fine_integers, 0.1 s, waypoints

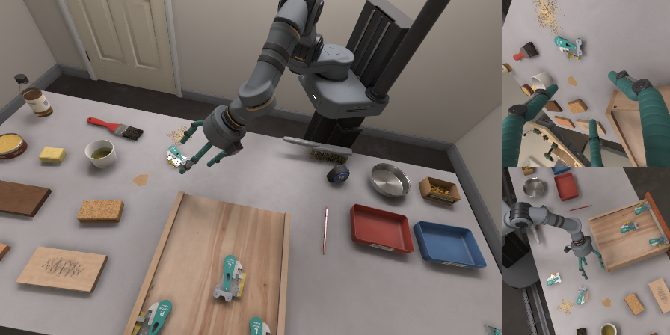R 636 311 144, 53 -13 -84, -84 5 -54, 108. Base. Camera 646 789 740, -24 -56 -79, -96 23 13
63625,31128,14380,-18540,20156,-6761,10803,0,0,0

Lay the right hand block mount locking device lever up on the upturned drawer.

65648,24751,10145,-20669,21865,-8014,10802,-21,11,2
